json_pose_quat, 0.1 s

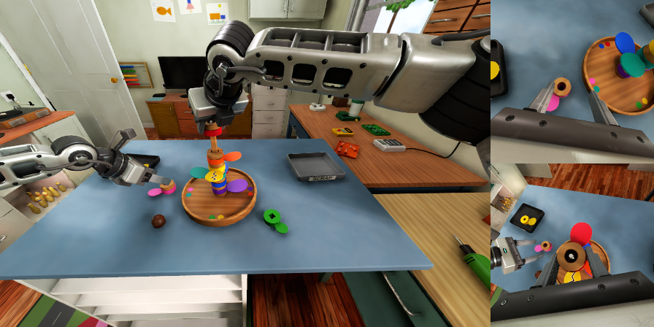R 510 154 258, 50 40 -77, 63 -78 0, 49. L 481 339 88, 57 -29 -77, -45 -89 0, 65. Base. Head 8 36. Camera 126 12 430, 80 11 -59, 14 -99 0
{"right": {"position": [0.510, 0.154, 0.258], "rotation": [0.113, -0.887, -0.314, -0.320], "gripper": 0.049}, "left": {"position": [0.481, 0.339, 0.088], "rotation": [0.080, 0.914, -0.220, 0.333], "gripper": 0.065}, "base": [0.000, 0.000, 0.000], "head": [0.140, 0.630]}

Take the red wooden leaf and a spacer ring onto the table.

{"right": {"position": [0.511, 0.152, 0.298], "rotation": [0.113, -0.887, -0.313, -0.321], "gripper": 0.043}, "left": {"position": [0.480, 0.314, 0.113], "rotation": [0.094, 0.907, -0.251, 0.326], "gripper": 0.068}}
